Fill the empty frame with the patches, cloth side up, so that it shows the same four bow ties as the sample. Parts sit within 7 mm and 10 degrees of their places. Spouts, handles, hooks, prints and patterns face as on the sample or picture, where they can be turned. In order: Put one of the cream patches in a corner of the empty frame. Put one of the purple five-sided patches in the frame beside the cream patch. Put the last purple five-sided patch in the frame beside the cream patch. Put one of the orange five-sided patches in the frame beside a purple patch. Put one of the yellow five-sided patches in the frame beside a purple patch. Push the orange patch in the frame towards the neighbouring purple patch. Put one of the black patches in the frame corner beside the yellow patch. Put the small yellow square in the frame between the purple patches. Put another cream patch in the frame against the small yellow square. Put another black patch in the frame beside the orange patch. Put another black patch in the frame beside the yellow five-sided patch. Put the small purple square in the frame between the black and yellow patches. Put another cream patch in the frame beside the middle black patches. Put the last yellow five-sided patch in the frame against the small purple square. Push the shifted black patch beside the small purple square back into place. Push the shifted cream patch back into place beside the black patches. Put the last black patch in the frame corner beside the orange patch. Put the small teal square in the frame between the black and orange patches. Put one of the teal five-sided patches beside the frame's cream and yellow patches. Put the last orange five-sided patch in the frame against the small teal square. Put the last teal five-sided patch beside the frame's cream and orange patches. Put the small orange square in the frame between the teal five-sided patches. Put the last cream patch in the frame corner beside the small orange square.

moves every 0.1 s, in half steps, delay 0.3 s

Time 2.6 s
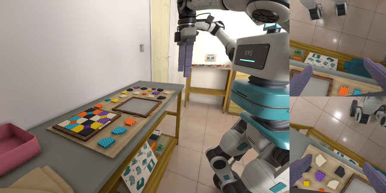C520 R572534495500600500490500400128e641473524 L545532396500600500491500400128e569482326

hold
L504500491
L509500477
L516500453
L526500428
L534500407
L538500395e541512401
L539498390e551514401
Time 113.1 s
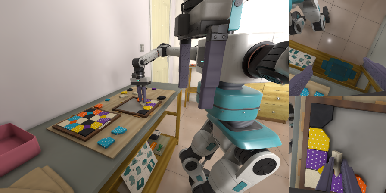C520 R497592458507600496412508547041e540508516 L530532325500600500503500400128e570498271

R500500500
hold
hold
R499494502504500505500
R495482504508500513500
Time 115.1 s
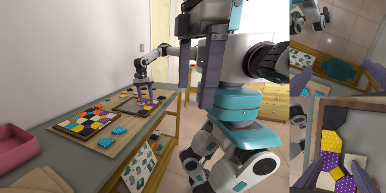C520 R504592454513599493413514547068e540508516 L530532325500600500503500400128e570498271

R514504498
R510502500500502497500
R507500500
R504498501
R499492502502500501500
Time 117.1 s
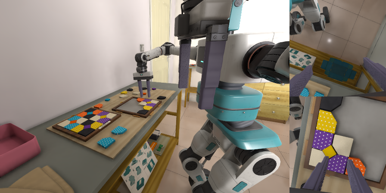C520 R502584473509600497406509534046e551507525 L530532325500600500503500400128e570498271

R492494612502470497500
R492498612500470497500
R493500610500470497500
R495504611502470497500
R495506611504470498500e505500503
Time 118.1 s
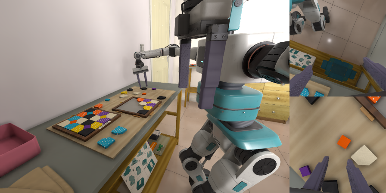C520 R498584534515599502403515479046e563510532 L530532325500600500503500400128e570498271

R494514567503480500500
R496514541503488500500
R496510519
R497504505502498501500
hold
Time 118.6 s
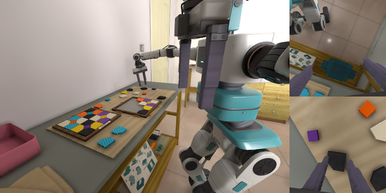C520 R497588556516598506410517460046e558512530 L530532325500600500503500400128e570498271

hold
R500508500500502500500
R500518500500504500500
R501526498
R498526499
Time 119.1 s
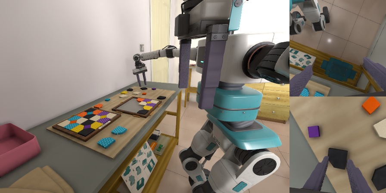C520 R497590556516599507410517461046e558513530 L530532325500600500503500400128e570498271

R500524500
R500520500
R500514500
R500506500500500500467
hold
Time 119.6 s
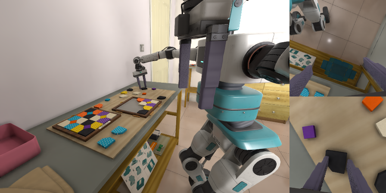C520 R497595556516599507409517461046e557515529 L530532325500600500503500400128e570498271

hold
hold
hold
hold
hold
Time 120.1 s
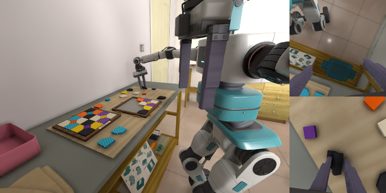C520 R498595557517598507409518462019e556515529 L530532325500600500503500400128e570498271

R492500497499500504493
R493486495
R496462485500496500500
R496444468500492497500
R491448440501488496500
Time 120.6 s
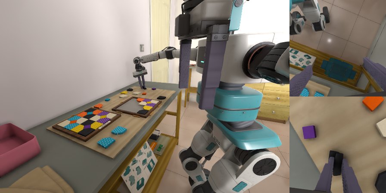C520 R497594556515599507409517461019e557514530 L530532325500600500503500400128e570498271

R490462417502484494500e498478496
R487480400505478493500e487480491
R485494389503476492500e477484484
R487500388503476492500
R484502388502476494500
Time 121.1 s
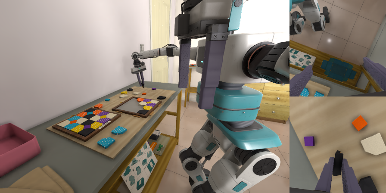C520 R494583538517598512416521450019e557509529 L530532325500600500503500400128e570498271

R484502388502476494500
R487500388503476495500
R487500388503476495500
R484502388503476495500
R484502388505476493500e442490437
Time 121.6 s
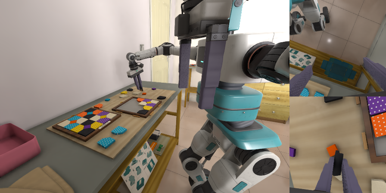C520 R490583507519596520431528433019e546506521 L530532325500600500503500400128e570498271

R485500389505476496500e444486431
R487500398505478496500
R488502410504480498500
R490508434501486498500
R494512457501490498500
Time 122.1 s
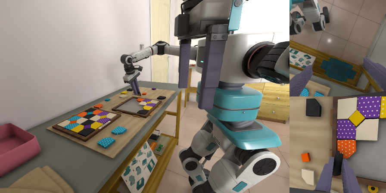C520 R486583475518593530451536420019e531504504 L530532325500600500503500400128e570498271

R498508479
hold
hold
hold
R502524501
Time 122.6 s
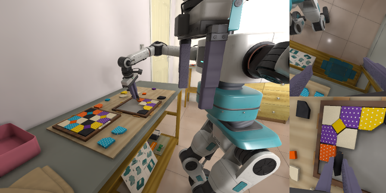C520 R485584466517593533456537418019e526505496 L530532325500600500503500400128e570498271

R502546501496500502500
R498540496485500507500
R494518491474500513500
R497508493468500517500
R503510502468500517500
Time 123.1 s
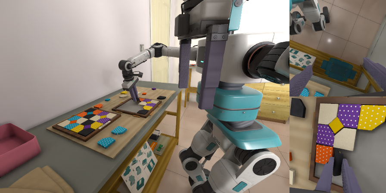C520 R485591466515595528456532416019e527508498 L530532325500600500503500400128e570498271

R504508505479500509500
R500500503
hold
R500500500502500501540
R500500500500500500540
